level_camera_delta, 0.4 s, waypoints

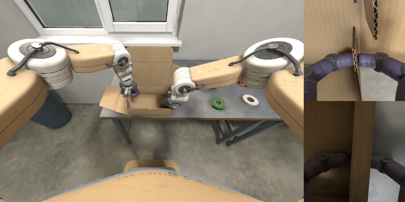R 110 526 366, 0 93 38, 100 -1 2, 16, tips 0 -17 130, 0 16 131. L -126 489 420, 1 99 16, -100 1 1, 0, tips 0 10 129, 0 -5 131. Base. Head 0 52. Camera 534, 0 79 61, 100 0 0

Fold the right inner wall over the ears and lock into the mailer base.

R502505500500500500499t500500500i500501500 L501504499500501500500t500485491i500521484 B500500500 E500499
